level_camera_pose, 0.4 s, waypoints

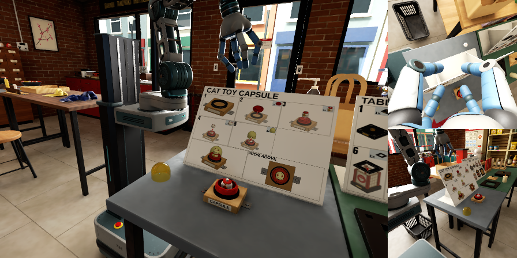R 169 -25 705, 33 94 -4, -3 -3 -100, 57, tips 0 -38 158, 39 0 157, 0 38 158, -38 0 158. Base. Camera 324, 1 30 95, 100 -4 0
R542494426533594496497497400057t500500500i500500500m500500500r500500500 B500500500

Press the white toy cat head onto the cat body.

R576515427547586480502477403057
